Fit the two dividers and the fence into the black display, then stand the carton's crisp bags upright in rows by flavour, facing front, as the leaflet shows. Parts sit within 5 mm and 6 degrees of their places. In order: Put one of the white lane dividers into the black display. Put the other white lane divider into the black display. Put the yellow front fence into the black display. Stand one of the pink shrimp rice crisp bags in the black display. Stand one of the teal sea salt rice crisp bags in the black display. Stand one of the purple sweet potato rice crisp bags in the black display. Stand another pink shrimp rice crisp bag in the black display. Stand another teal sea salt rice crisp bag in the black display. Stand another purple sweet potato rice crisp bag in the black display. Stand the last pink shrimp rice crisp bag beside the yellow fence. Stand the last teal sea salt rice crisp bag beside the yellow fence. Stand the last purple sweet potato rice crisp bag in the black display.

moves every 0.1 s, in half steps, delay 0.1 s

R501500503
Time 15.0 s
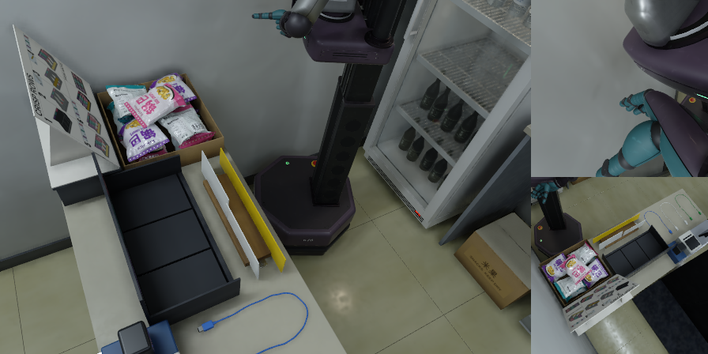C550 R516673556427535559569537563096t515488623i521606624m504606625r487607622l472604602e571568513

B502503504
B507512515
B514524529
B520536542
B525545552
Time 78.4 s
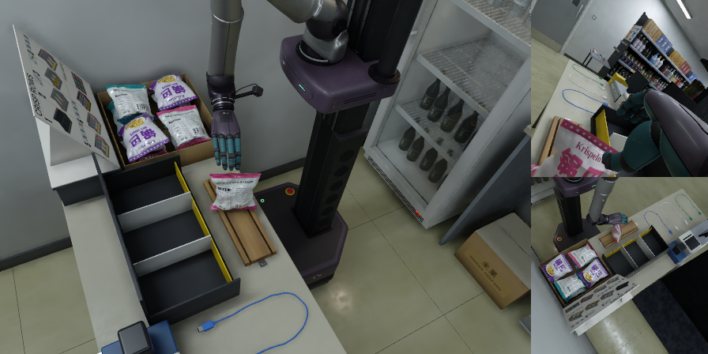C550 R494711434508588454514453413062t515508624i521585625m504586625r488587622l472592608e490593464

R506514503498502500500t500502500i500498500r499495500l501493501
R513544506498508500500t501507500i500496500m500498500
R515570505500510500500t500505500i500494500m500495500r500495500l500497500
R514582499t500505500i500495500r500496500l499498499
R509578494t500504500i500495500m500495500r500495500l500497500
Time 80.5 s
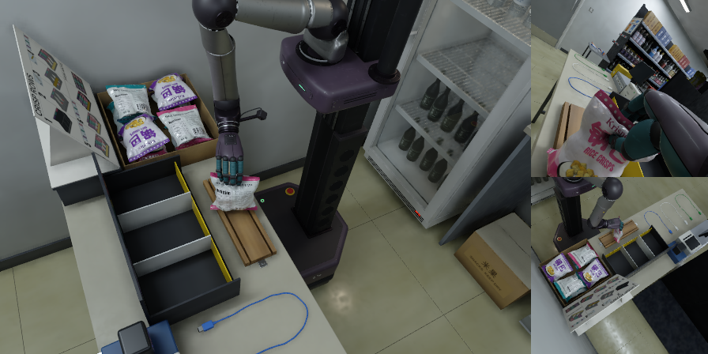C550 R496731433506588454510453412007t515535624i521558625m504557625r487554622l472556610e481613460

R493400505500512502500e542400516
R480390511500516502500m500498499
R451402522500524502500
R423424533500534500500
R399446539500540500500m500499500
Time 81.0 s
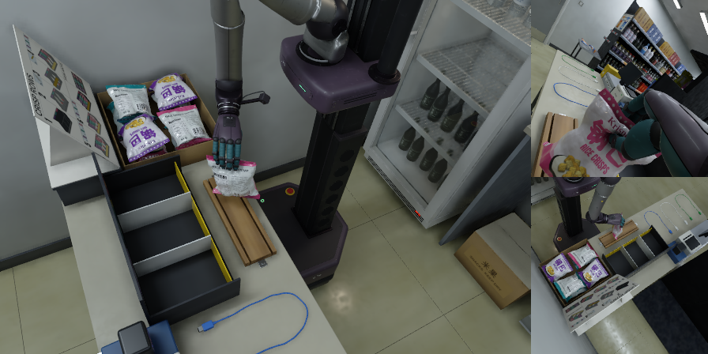C550 R493712434501589454503454411006t515536624i521557625m504556625r487553621l472555610e489594464

R389460539502542502500
R384468532502544502500
R380474521501544504500i500497499r500499500l500499499
R379482504501544504500
R378488490501544504500t500506498e508496491
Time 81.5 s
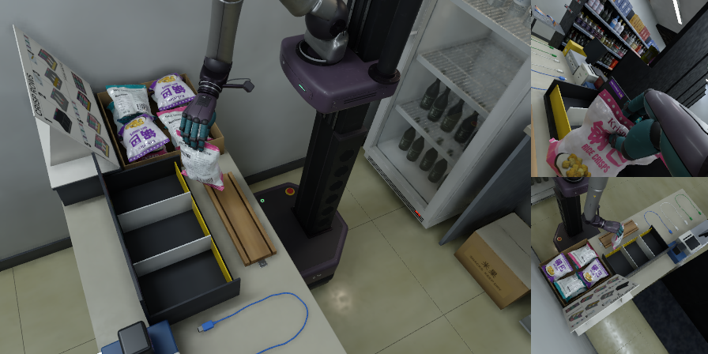C550 R469704441486589457476454414006t515536624i521557625m504556625r487553621l472555610e492585473

R378496476502544502500
R380500466502544502500
R383502460502542502500
R384504458501542504500
R386504459501542504500
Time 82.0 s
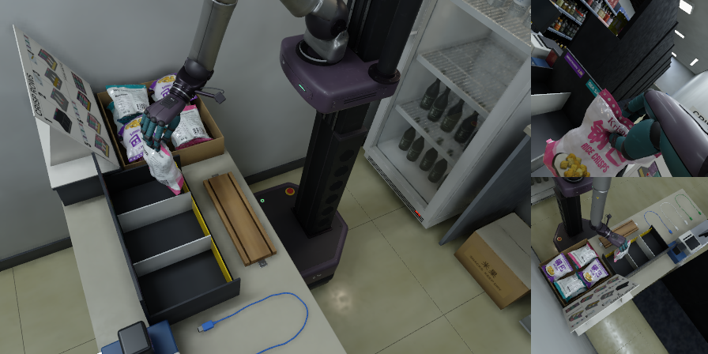C550 R441703437472589465451455426005t515536624i521557625m504556625r487553622l472554609e492586470

R389504459501540504500
R410502467502532502500
R433500476502524502500
R464500487
hold
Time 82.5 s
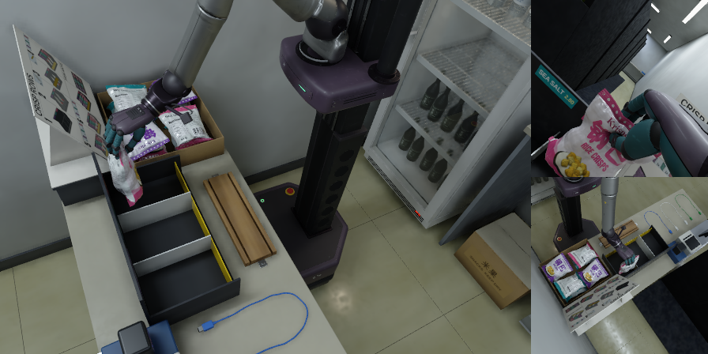C550 R419704429463589474433455441005t515536624i521557625m504556625r487553622l472554609e492591464

hold
hold
hold
hold
hold
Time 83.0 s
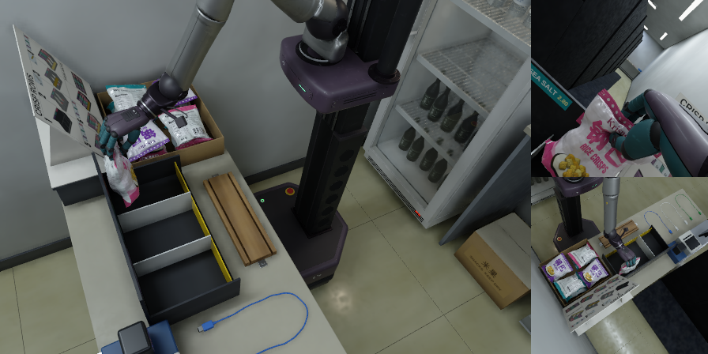C550 R417704428461589475432455442005t515536624i521557625m504556625r487553622l472554609e492592463

hold
hold
hold
hold
R505496493508500510500e520506469
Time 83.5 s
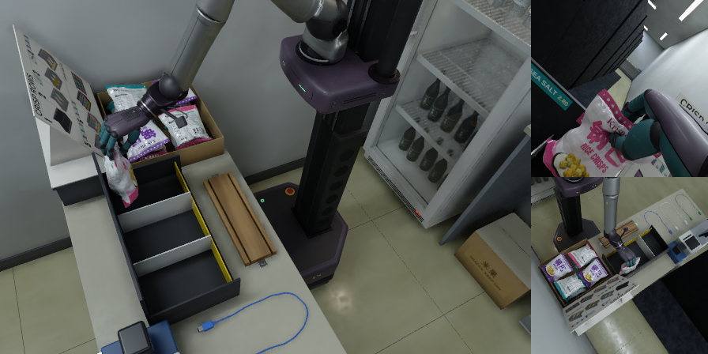C550 R417704428461589476432455442005t515536624i521557625m504556625r487553622l472554609e492592463

R511496484519498520500e536508446
R517496475525496529500
R519498475529496532500
R516510479525498529500
R513522482522498522500
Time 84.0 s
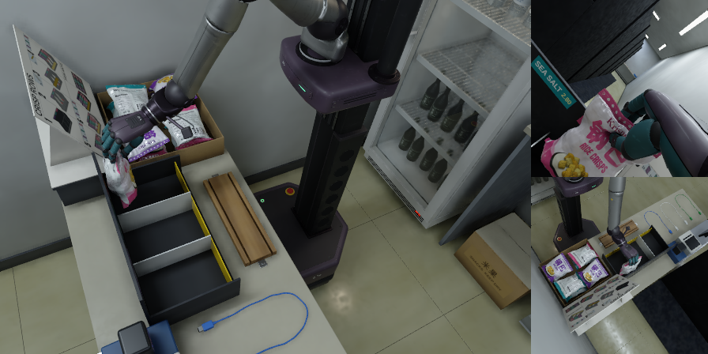C550 R418704425450585486440454435005t515537624i521557625m504556625r487553622l472554609e499594453

R513538482514498515500
R512544480
R511552486500500502500
R505556495496500497500t500505499
R495560515485500493500
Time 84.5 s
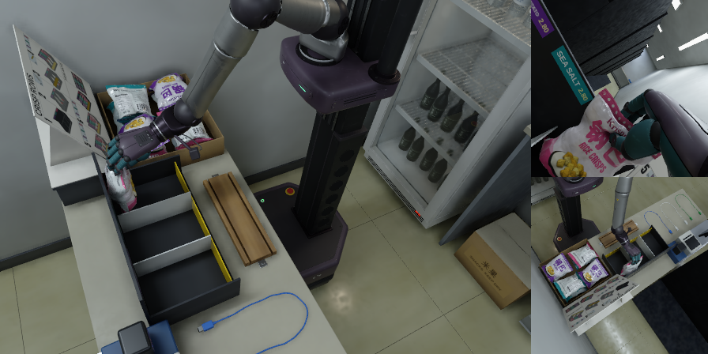C550 R421711421441581493445454430005t515537623i521557625m504556625r487553622l472554609e502602443

R484562532475500489500
R480562541472500487500m500498499r501499500
R479558539474500487500
R485552526481500491500t500500499i500502500m500503500r500505501l499505501
R491544515t500490501i500511501m500512501r499515501l499513501
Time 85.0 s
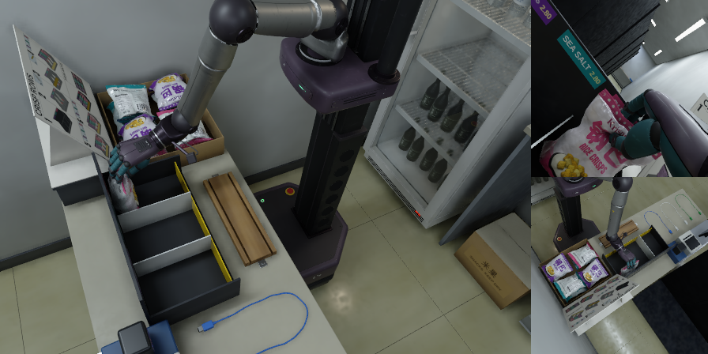C550 R418725425447583481442449437005t516536624i521557625m504556625r488552622l472554609e490614448

R497528506t499484500i500516500m500514500r500520500l500521500
Rt499485500i500515500m500515500r501514499
Rt500487500i500508500r501509499
Rt500491500r500505499l501504500
R502500502t500493500
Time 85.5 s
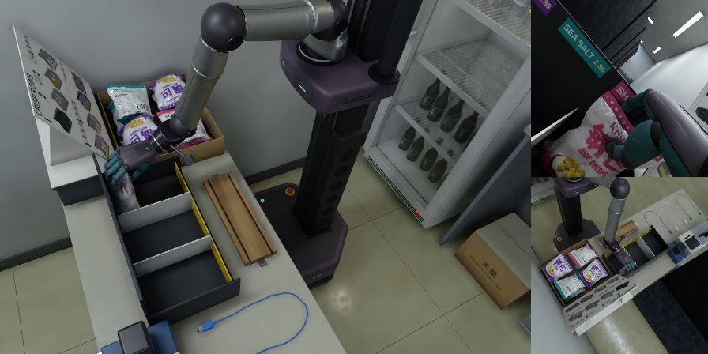C550 R417731427449583478441447439038t515521624i521574625m504573625r488572622l472575609e487620450

Rt500496500
hold
Rt501499500
R503488505i500501500m500501500l500501500
R509466506t501500500
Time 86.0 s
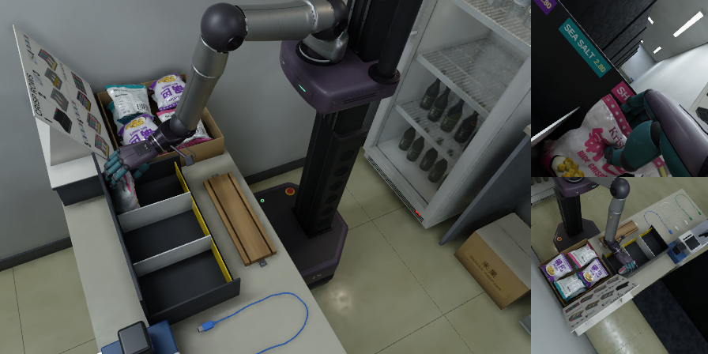C550 R417731427449583478441447439044t514515624i521574625m504574625r488575621l473577609e487620450

R513442508t501499500i500502500m500502500r500502500l500502500
R517428509
R522420512t500496500i500506500m500506500r500507500l500506500
R528416515l500506500e533422510
R531420518t500495500i500507500m500507500r500507500e535426510
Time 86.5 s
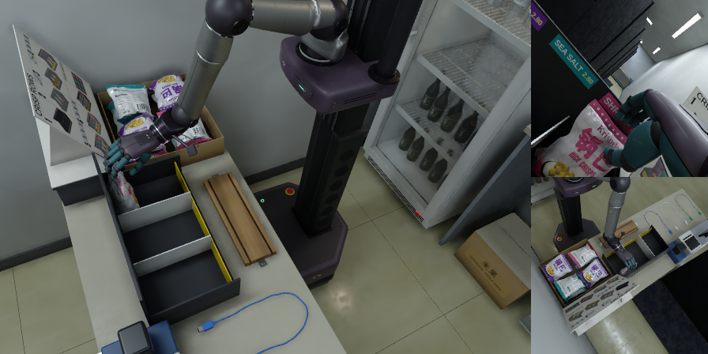C550 R419720428449583478441447439048t515514624i521577625m504577625r487578621l472580609e490609451

R527436517l500504500e531440510
R520456514i500503500
R510476510
R505490505
hold
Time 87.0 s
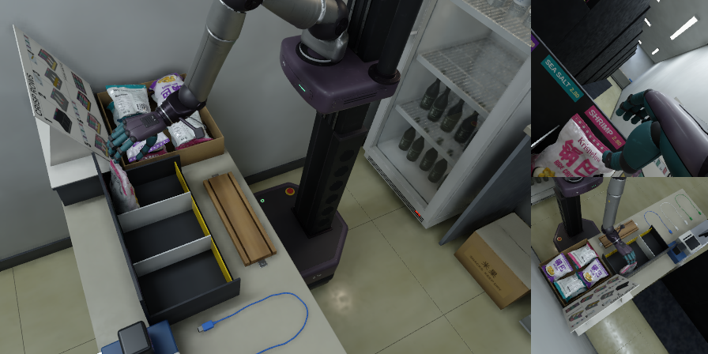C550 R424707431449583478441447439059t515510624i521584625m504584625r487585621l472587609e496597453

hold
hold
hold
hold
hold
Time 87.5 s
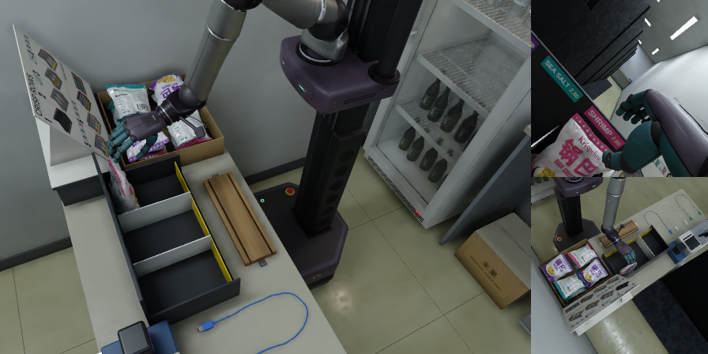C550 R424707431449583478441447439059t515510624i521584625m504584625r487585621l472587609e496597453

hold
hold
hold
R502498535499502494500t500496500i500504500m500504500r500504500l500503500
R504496568498506487500t500495500i500505500m500505500r500505500l501502500
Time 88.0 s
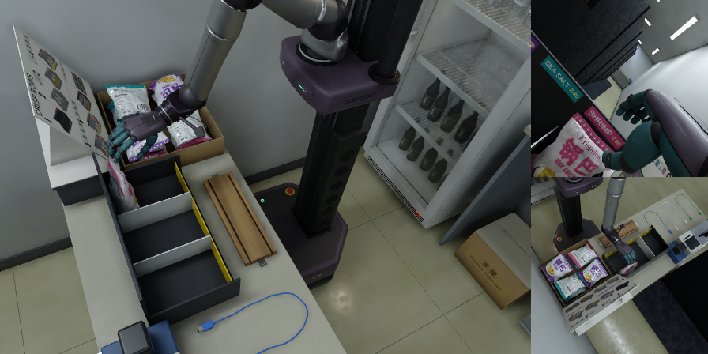C550 R424707431449583478441447439059t515510624i521584625m504584625r487585621l472587609e496597453

R504494602497508481500t500491500i500508500m500508500r500508500l501505499
R507492619498510477500t500495500i500504500m500504500r500504500l500504499
R507494629498512475500t500491500i500509500m500509500r500509500l499509497
R507492631496512475500t500496500i500504500m500505500r500504500l499506498
R507494631496510475500t500490500i500508500m500511500r500508500l500508496e478474573
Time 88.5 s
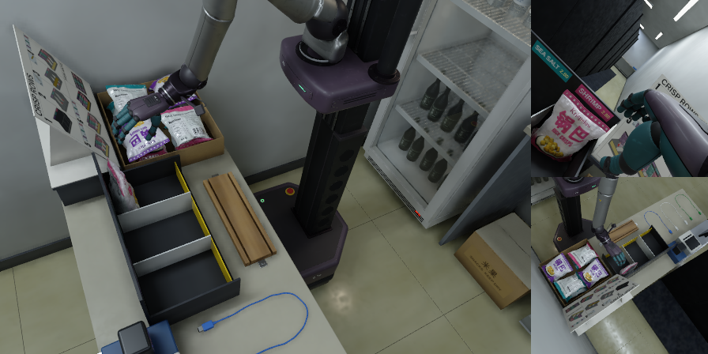C550 R426707450459589480431455444076t515501624i521593626m504592625r487593621l473593608e492591464

R507494631497510473500t500495500i500504500m500505500l500504498e481476572
R505494631499510473500t500490498i500510498m500511499r500509500l500507496
R505494631499512473500t500495499i500505499m500505500
R501498630498512475500t500490495i500511495m500511496r500512497l500507495
R495504629498512475500t500497499i500502499m500501500r500503500l500502499
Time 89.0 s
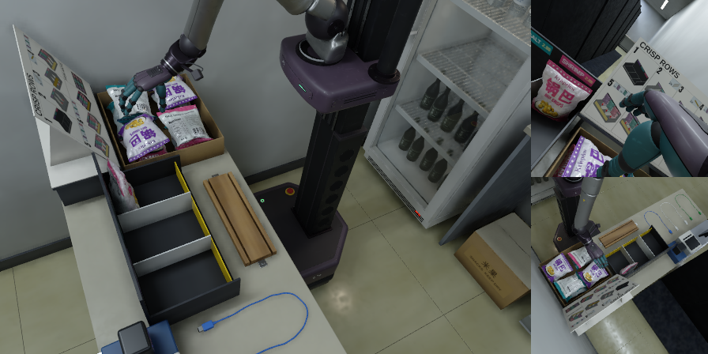C550 R427706478475595480419468451096t515489623i521605624m504606625r487605621l472603603e488586480

R479516624498510475500t500491495i500512493m500509495r500510495l500510493
R466528620498510475500t500494497i500508495m500506497r500506496l500507495e461536558
R450540609498510475500t502491494i500512493m500510494r500508495l500507494
R437552598498510477500t499497498i500505496m500503498r500503498l500502498
R428560584500510480500t499494496i500509493m500505496r500505496l499505496
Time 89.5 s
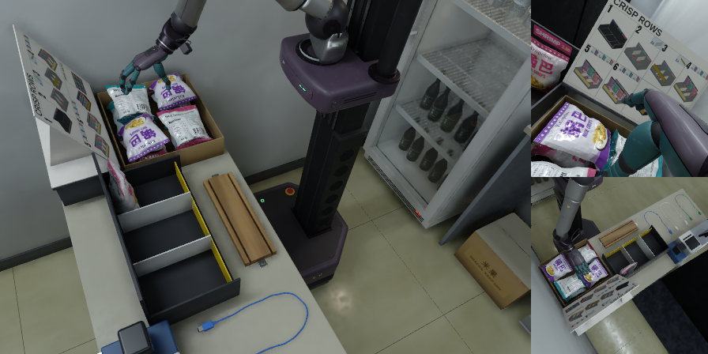C550 R423710504491598480411483458096t516478618i521612621m504616620r487616616l472613596e481591494

R421564575499510482500t499497498i500507495
R419566566499508484500t499495496i500508493m500505496r500505496l499504496
R421564563499508486500t500497498i500504496r500504497l500503497
R436552551500506488500t500497498l500502498
R455536536499504492500
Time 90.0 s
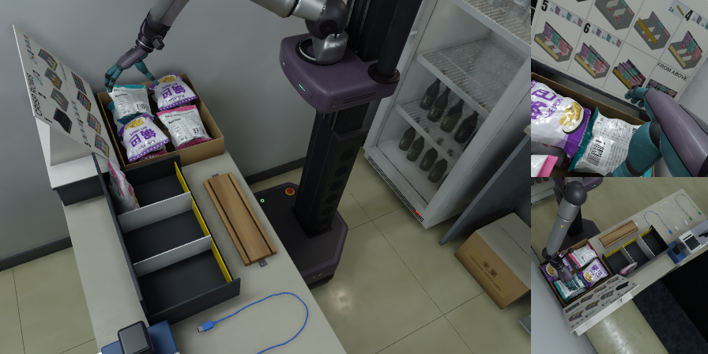C550 R406724521505598479407497464096t514472614i521622614m504622615r487623611l472617592e470610504

R474520520
R490508508500502500500
hold
hold
hold
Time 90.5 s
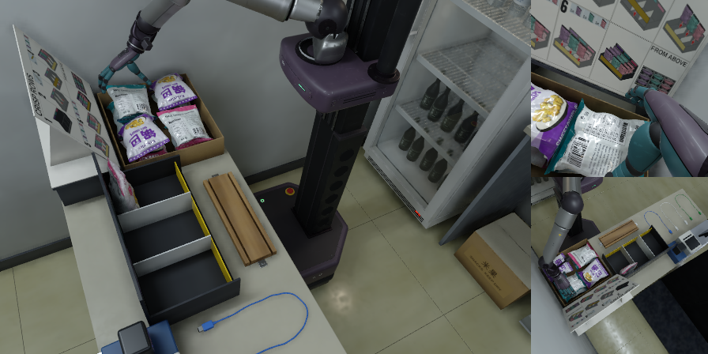C550 R400729526508597479406500466096t515470612i521623613m504623614r487624610l471620590e468619507

hold
hold
R503496496
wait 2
R502498498
hold
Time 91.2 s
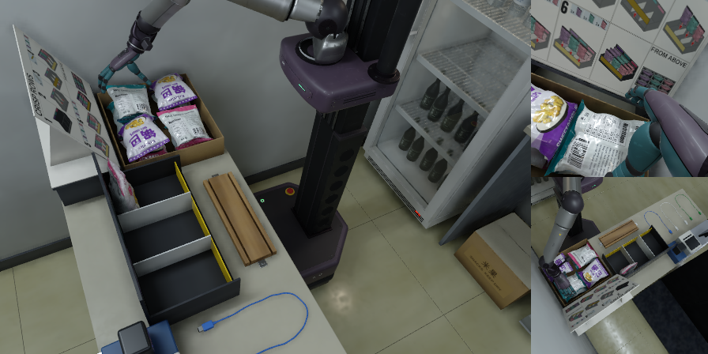C550 R400729525508597479406500466096t515470612i521623613m504623614r487624610l471620590e468618507

hold
R502512498490494508500t500499500i500501499m500501499r500501500l500501499
R502528498483488517500t500499499i500502498m500502498r500501499
R504542501477484524500
R504550501477486524500i500501499
R504558501482490519500
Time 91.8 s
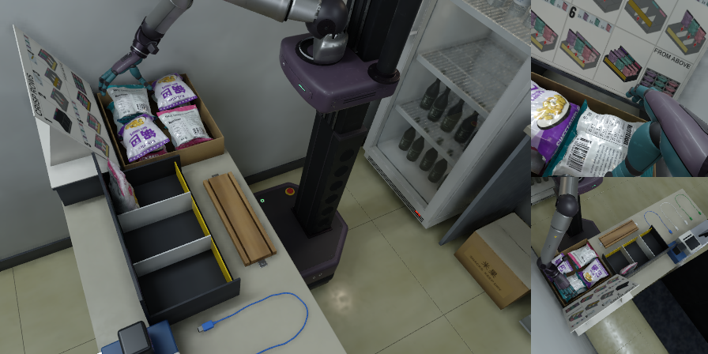C550 R400734525500595470409488460096t515469611i521624612m504625613r487625609l471621589e467623513

R504564501
R504570499
R502570498
R502564498
R504552501t500504503i500495504m500495504r500495504l501494506
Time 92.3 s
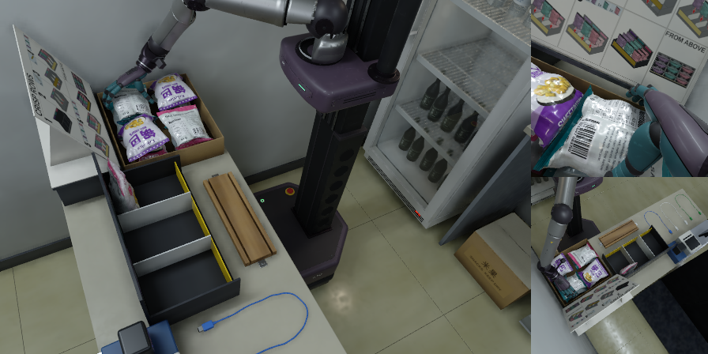C550 R400748525496593464412480458096t515469611i521624611m504625612r487625609l471621589e467637521

R504532499t500510507i500489509m500489509r500489509l501489510
Rt500511507i500489508m500489508r500489508l501489510
R500500498t500510506i500487508m500488508r500488508l500489509
R502496498i500486507m500487506r500486505l500489507
R502494498t500505503i500488505m500488504r500487503l500487507
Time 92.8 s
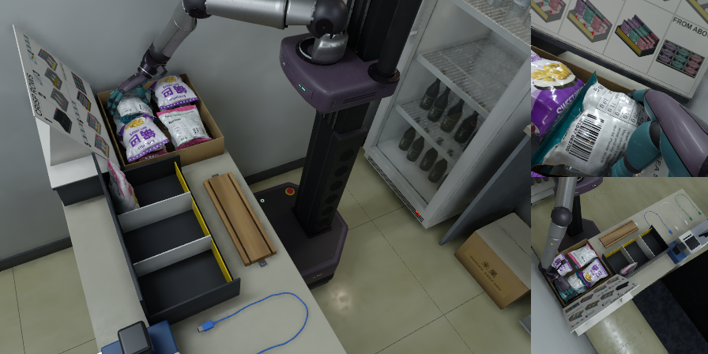C550 R400754525495593464412480458096t515477617i521613620m504613621r487613618l472609599e467644522

R502494498t500507504i500488503m500488502r500488501l500490505
R502494498t500509504i500489501m500488500r500487500
Rt500515505i500492499m500489500r500494500l500497501
R502496498t500502501m500495500r500494500
Rt500503501i500504499m501500500l500501500
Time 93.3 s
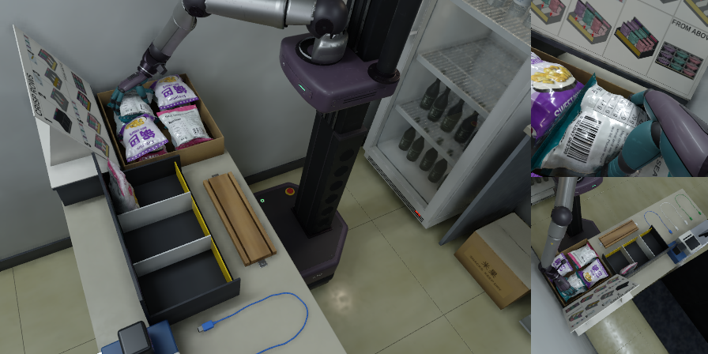C550 R400753525495593464411480458094t515485622i521594626m504594625r487594621l473592608e467643522

Rt499512504i500498501m500495500r500492500l499497501
Rt500520505i500495501m500493500
Ri500492501
Rt500513503
Rt499510502i500496500m500498500r500497500l500500499
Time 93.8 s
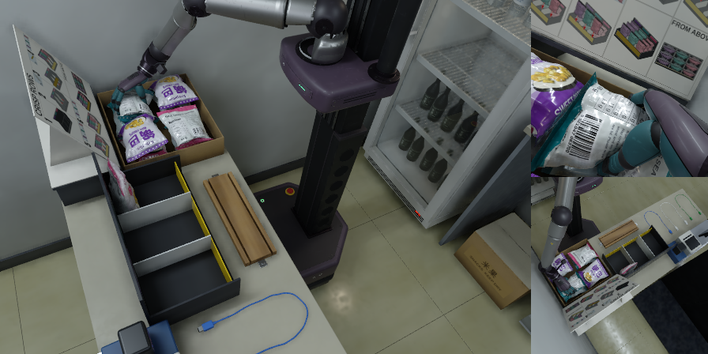C550 R400752525495593464412480458078t516495625i520591626m504586625r487588621l472586610e467642522

Rt499509501l500500499
hold
Ri500497500r500498500
Rt500508501i500497500m500498500r500497500l499501499
R504488501i500496500l499501499
R506464501l499501499
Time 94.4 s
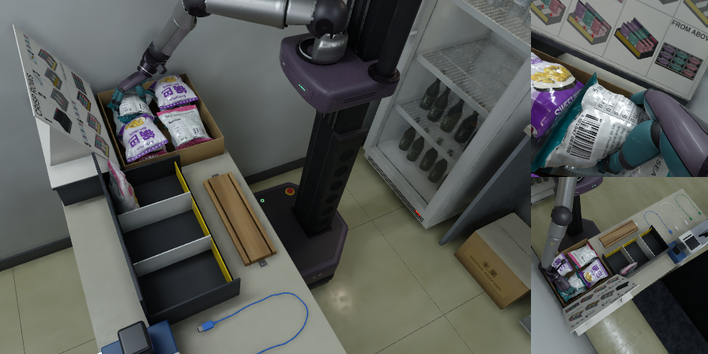C550 R400752525495593464412480458073t516499625i520588626m504585625r487585621l473584611e467642522

R508438501t500508500m500498499r500498500l500501498
R508418501
R509408504t499507500i500497500l500500498
R509408504t499507500i500496500m500498500r500498500l500499499
R509418504t499505500r500497500l500497500
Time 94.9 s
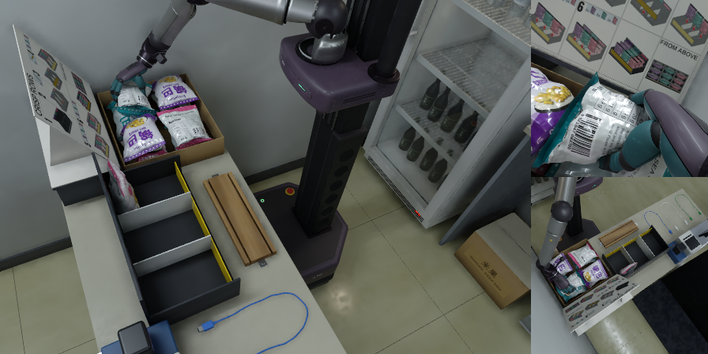C550 R401740525495593464412479458067t516503625i520587626m504582625r487583621l473584609e467631520

R508436503t500502500i500497500
R506458501r500497500l500497501
Rt500501500i501498500
Rt500501500i501499500l500498500
Rt500501500
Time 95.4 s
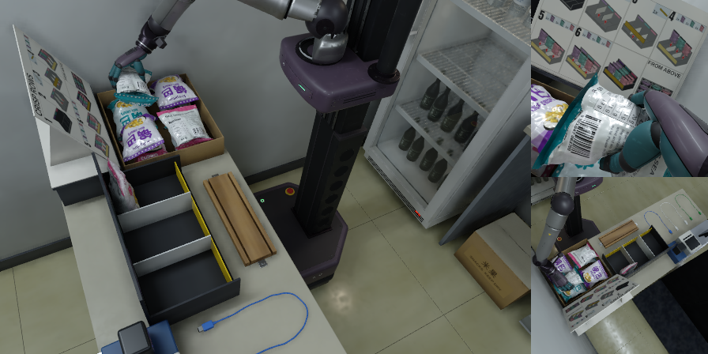C550 R402728526495593464411479458066t515502625i520586625m504580625r487579621l473582609e468620518

Rt500501500
Ri500499500
Rm500501501
R507496497502500500500t500502500
R532490481512502502500i500499500
R561484464524506504500
R589480445535510506500
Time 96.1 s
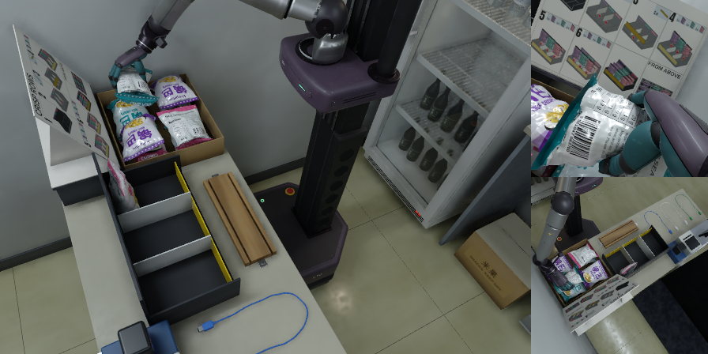C550 R403727525495594466411480458071t515498624i521586625m504581626r487579621l473581609e469619517

R606478434541510508500
R614478431544510506500e543408386
R616478432544510506500
R618478432546512506500
R618480432546512506500
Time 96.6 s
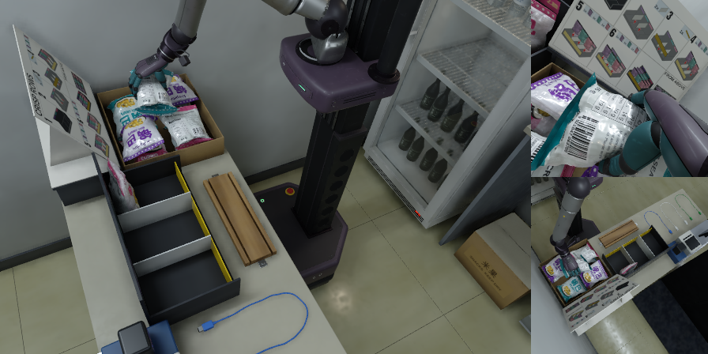C550 R424723513488599494409487460071t515498624i521587625m504581626r487579621l473581609e476599496

R618480432546512506500e581476326
R614482433546510506500
R610482431547510509500
R604486430547510509500e643518321
R596494428545512510500e655524343
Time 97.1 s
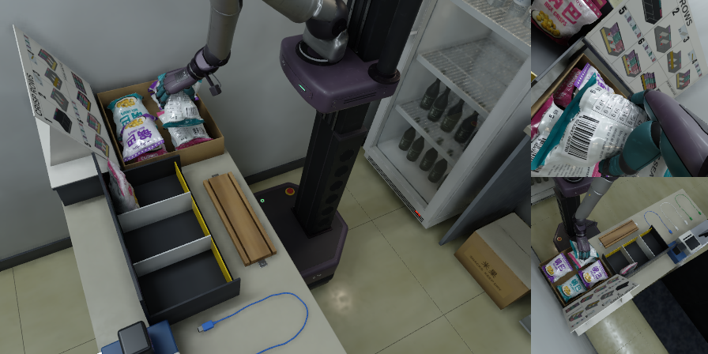C550 R446720501484596525407494465071t516498624i521587625m504581626r487579621l473581609e494593459

R586502428541512510500e663534365
R574510430537510507500e663546385
R559516434531508506500e660556403
R548518440528506503500e672580414
R541518444526506505500e689600425
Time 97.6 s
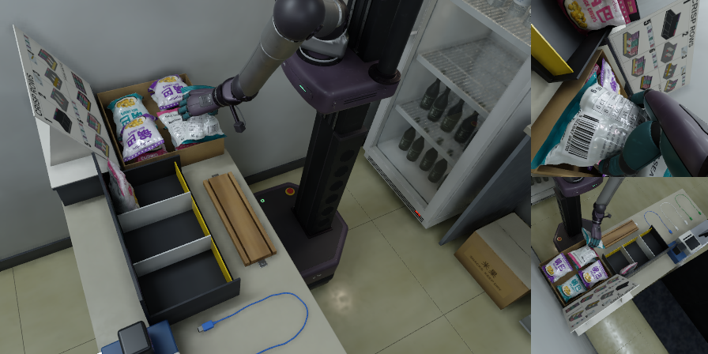C550 R465719485482580557404499471071t516498624i521587625m504581626r487579621l473581609e526600430

R534516449520506504500e670596448
R527518450515504505500e613562474
R522518457512502502500e538516495
R521518465514504503500e487482504
R522516467516504503500e464474508
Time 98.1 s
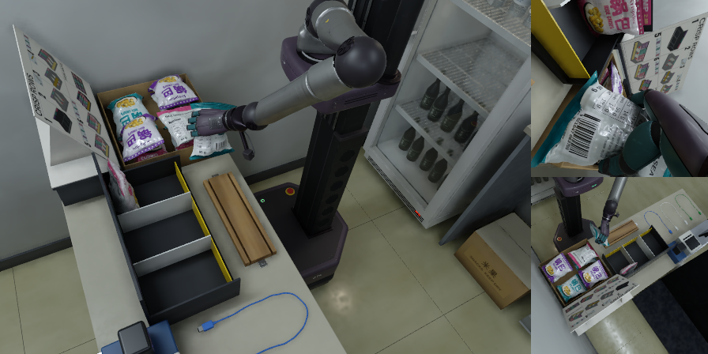C550 R472723474482570569403500475071t516498624i521587625m504581626r487579621l473581609e555615420

R525518462518506503500e460480507
R535526439526508505500e457498502
R550538418533510506500e465526494
R558548407540512505500e474558485
R557554413538510505500
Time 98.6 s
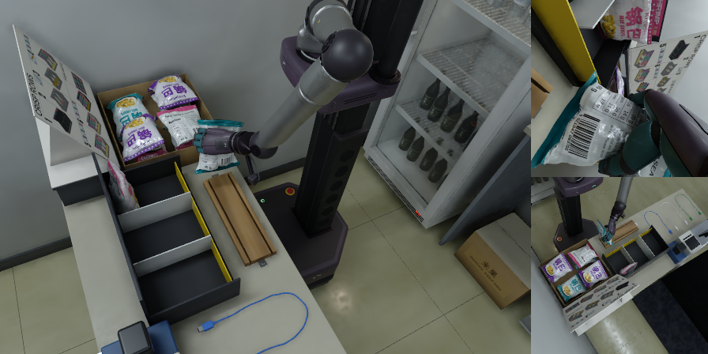C550 R478727463483558580402500479071t516498624i521587625m504581626r487579621l473581609e547614421

R541560440528508503500
R524564468t499502501i499500500m500501500r500501500l499500500
R510562490506502501500t499492499i500512498m500514498r500514500l499512498
R504554499t499478493i500529491m500530494r500533494l499526491e493556495
R504534503t499473487i500533488m500539488r500544487l497537481e503536496
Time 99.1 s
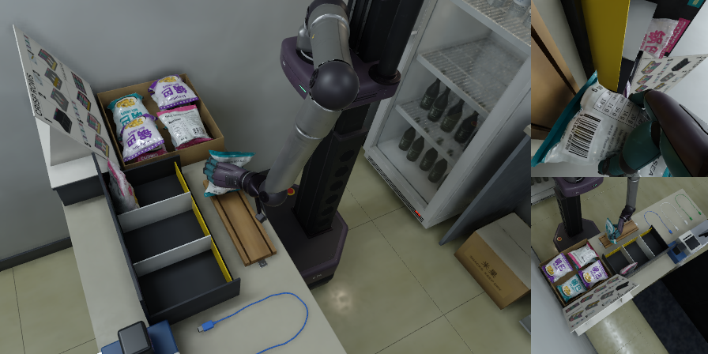C550 R486740450486541590401502484076t516496624i521589625m504584625r487581622l472583609e544630417

R506516503t501475484i500530485m500529489r500534487l499529481
R508504503t499487489i500516490l500515488
R508500503t500496495i500507495m500509494r500508495l500506494
Rl499503496
hold
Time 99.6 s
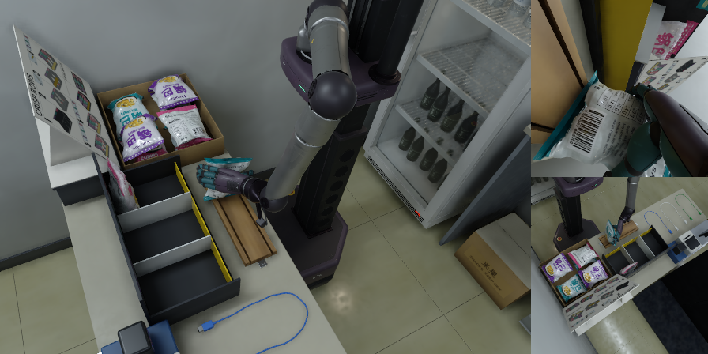C550 R487744450486541590401501484096t515466608i521627609m504624613r487626608l471621588e545635417

hold
hold
Rl500500501
R499498504
R499498506
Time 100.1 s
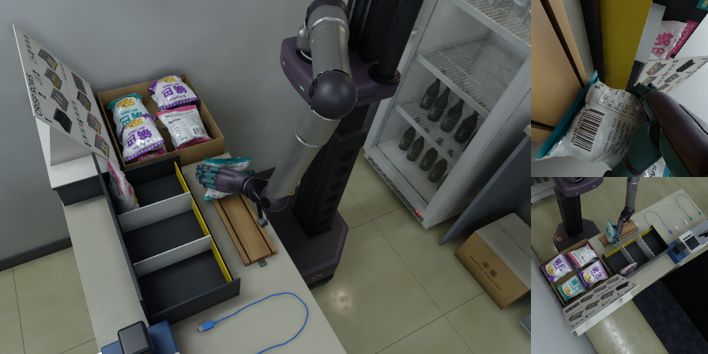C550 R488744450486541590401501484096t515466608i521627609m504628610r487629607l470623585e545635417

hold
R501500504
hold
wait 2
R511488472
R519478438t500499500m500501500r500496503l501498503
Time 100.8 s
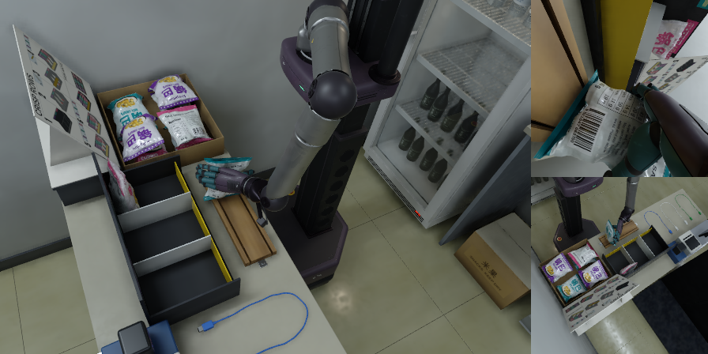C550 R488744451486541590401501484096t515466609i521627609m504628610r487629607l470623586e545635417

R528466414496496497500t500502502i500498501m500500501r500494505l501496504e518470501
R530460412493490493500i500496503m500496503r500497503l501498503
R526456438488480490500t500502501i500499500m500499500r500497503l501498502
R516454466482470487500t500504502i500498501m500499500
R510454490479464484500t500504503i500497503m500496504
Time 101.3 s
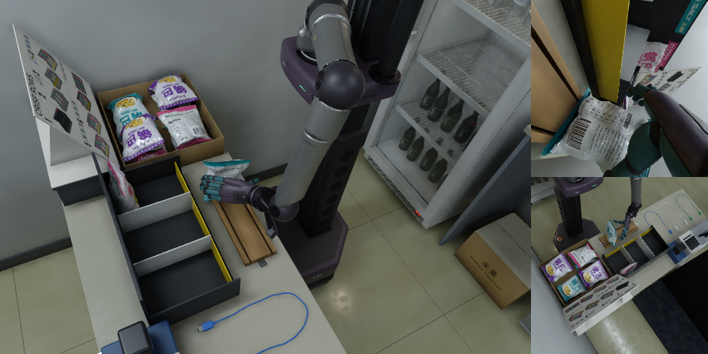C550 R492738435483545588402504479096t515468610i521625611m504626612r487624610l471619590e548627417

R508454499477464482500t500503503i500498503m500496504r500496502l500497503
R508456501475464481500i500498503m500496504r500497502e544414528
R508458503475464481500t500502502i500495504m500495504r500495504l500496504
R506458503477462482500i500494505m500495504
R506456503477462482500t500505503i500493504m500495503r500495504l500496504
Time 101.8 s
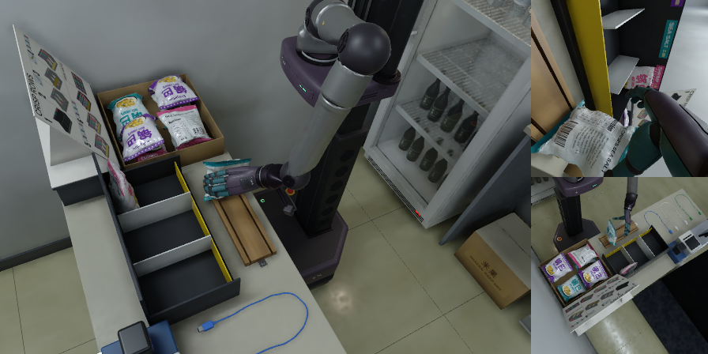C550 R493729433468562572413510452096t515472614i521622614m504622616r487620614l471616594e557608423

R506456503477462482500t500503502i500494504m500494504r500496502
R508458503477464482500t500506504i500493504m500495503r500495503l500495504e579466533
R507462507481468482500t500503502m500495503e539460532
R506466509482472485500t500503502e470442531
R502466509482472485500t500503501i500496502m500495502r500496502l500497502
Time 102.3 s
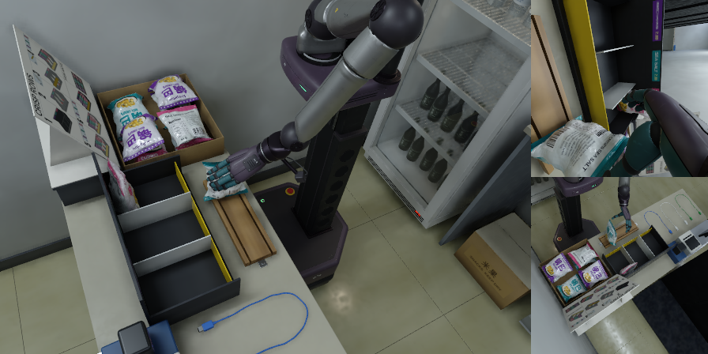C550 R494721432460577550431510428096t515479618i521612621m504613621r487613619l472610599e570597430

R501466504479468484500t500503502m500496502
R499466504477464482500t500506503i500495503m500496503r500495502l500496503
R501468508475462481500m500497502
R497472514475462481500t500506503i500496502m500496501r500495501l500496503
R496480520475462481500i500497501m500496500
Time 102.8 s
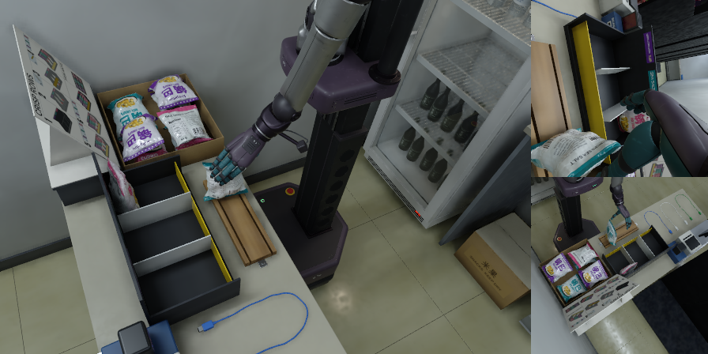C550 R494714433461588528451506413096t515484621i521606624m504608625r487607621l472605602e546581440

R493486525475462481500t500504502i500496501m500495500r500495500l500497502
R491492529475462479500t500505502i500496501m500496501l500498501
R490494531475462479500i500495500m500494500r500495500l500497501
R490496533475462479500t500505501
R490496535477462482500t500506500i500496500m500496500r500495500l500497502
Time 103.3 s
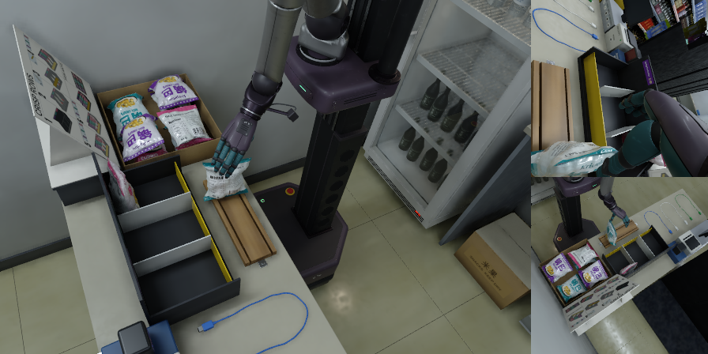C550 R493712436469595502477495403094t515491624i521600626m504601626r487601621l472600605e518576455

R490496535477462482500i500497500m500497500l500499501
R488498534477464482500t500504500i500495500m500495500r500495500
R485498536475464481500t500503500i500499500m500499500r500496500l500498501
R485500536475462481500t500506501i500498500m500498500r500495500l500494502
R487500536477462480500t500502500i500498500m500497500r500497500l500498501
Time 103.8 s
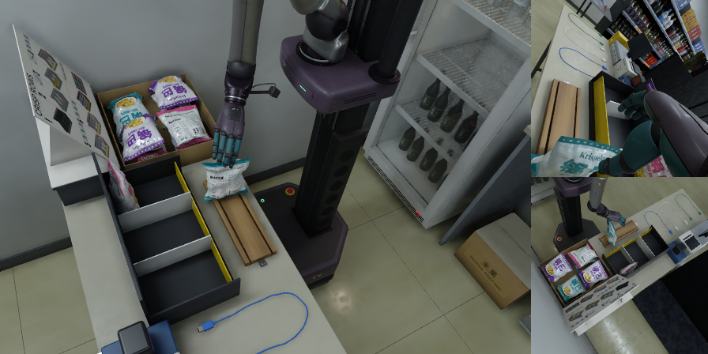C550 R491711442485597479502479402081t515498624i521594625m504594625r487594621l472597606e499580470

R488500534477462480500t500504500i500495500m500495500r500495500l500498501
R488500534477462482500i500495500m500495500l500496502
R488500532477464482500t500504500i500495500m500495500r500495500l500497501e450550519
R491500529481468484500t500504500i500495500m500495500l500496501
R494500523484474487500t500504500l500497501
